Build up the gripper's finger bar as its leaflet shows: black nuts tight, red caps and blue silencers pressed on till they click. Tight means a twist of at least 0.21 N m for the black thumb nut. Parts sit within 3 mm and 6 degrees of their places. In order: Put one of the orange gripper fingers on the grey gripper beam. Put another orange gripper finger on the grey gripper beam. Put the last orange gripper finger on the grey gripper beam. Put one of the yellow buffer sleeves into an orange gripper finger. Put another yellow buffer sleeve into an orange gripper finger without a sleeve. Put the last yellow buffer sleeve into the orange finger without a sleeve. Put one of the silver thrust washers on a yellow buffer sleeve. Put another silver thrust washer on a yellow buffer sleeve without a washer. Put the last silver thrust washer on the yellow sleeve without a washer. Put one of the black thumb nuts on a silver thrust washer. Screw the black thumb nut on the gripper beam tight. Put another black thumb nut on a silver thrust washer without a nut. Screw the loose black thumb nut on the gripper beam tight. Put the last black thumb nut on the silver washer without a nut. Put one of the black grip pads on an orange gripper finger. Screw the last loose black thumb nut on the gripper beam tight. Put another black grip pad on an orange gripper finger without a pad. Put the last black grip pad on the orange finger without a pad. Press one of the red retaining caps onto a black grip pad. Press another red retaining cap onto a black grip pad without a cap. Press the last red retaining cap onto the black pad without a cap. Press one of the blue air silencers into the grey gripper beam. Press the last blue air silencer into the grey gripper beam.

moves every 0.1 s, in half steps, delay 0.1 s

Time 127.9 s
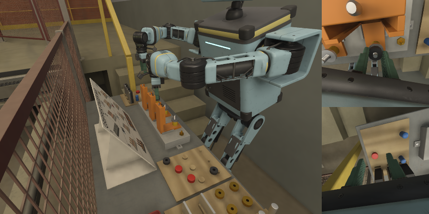C532 R467598529501600500539500408047e514544590 L489613467500600500493500600027e527554399

hold
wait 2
L500500500500504500500
L500500500500508500500
L500500500500508500500
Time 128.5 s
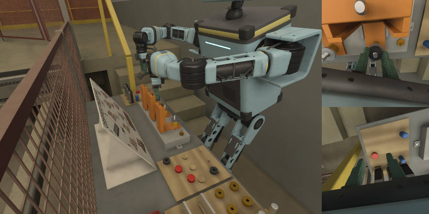C532 R467598529501600500539500408047e514544590 L489613467500600500492500600027e527554399

L500500500500506500500
hold
hold
L500500500500504500515
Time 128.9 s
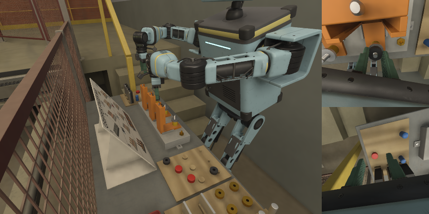C532 R467598529501600500539500408047e514544590 L489613467500600500494500600027e527554399

hold
hold
hold
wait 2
R493506481500500500495 L500486500
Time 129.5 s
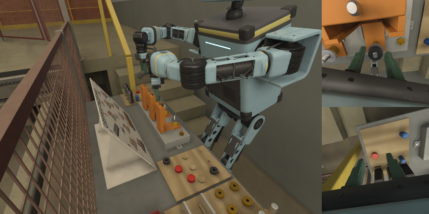C532 R467598529501600500539500408047e514544590 L489613467500600500495500600042e527554399

R483512462 L501470497500498500500
R473520442 L505446490500490500500
R468524427 L512432476500478500500
R465526419 L525446454500460500500e505468447
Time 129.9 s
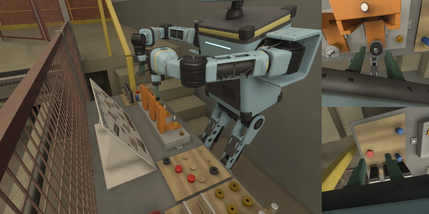C532 R463601519501600500539500408042e503543582 L490605465500600500490500599042e527549395

R464528417500498500500 L537472434500442500500e512482425
R465526419 L548498417500426500500e521498409
R467524425 L553512409499414498500e528510399
R474518444 L556516406499412498500e537512400
